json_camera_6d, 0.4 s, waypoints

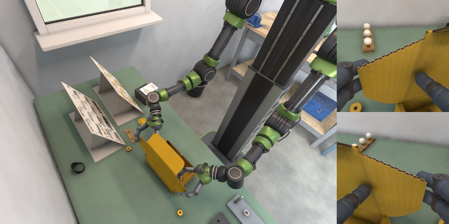R -127 155 979, -47 85 -22, -87 -42 26, 56, tips 0 -37 145, 12 36 146, -12 36 146. L 57 328 855, -88 48 7, -35 -73 58, 56, tips 0 36 145, 12 -37 147, -12 -37 147. Base. Camera 1829, 8 -64 -76
{"right": {"position": [-0.127, 0.155, 0.979], "rotation": [-0.131, -0.311, -0.941, -0.872, -0.416, 0.259], "gripper": 0.056, "thumb": [0.000, -0.037, 0.145], "index": [0.012, 0.036, 0.146], "middle": [-0.012, 0.036, 0.146]}, "left": {"position": [0.057, 0.328, 0.855], "rotation": [-0.326, -0.490, -0.809, -0.353, -0.731, 0.585], "gripper": 0.056, "thumb": [0.000, 0.036, 0.145], "index": [0.012, -0.037, 0.147], "middle": [-0.012, -0.037, 0.147]}, "base": [0.000, 0.000, 0.000]}

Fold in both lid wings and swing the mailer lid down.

{"right": {"position": [-0.111, 0.155, 0.981], "rotation": [-0.253, -0.390, -0.885, -0.636, -0.623, 0.456], "gripper": 0.020, "thumb": [0.000, -0.016, 0.141], "index": [0.012, 0.019, 0.143], "middle": [-0.012, 0.019, 0.144]}, "left": {"position": [0.060, 0.316, 0.866], "rotation": [-0.244, -0.382, -0.891, -0.667, -0.602, 0.440], "gripper": 0.037, "thumb": [0.000, 0.024, 0.143], "index": [0.012, -0.027, 0.145], "middle": [-0.012, -0.027, 0.145]}, "base": [0.000, 0.000, 0.001]}
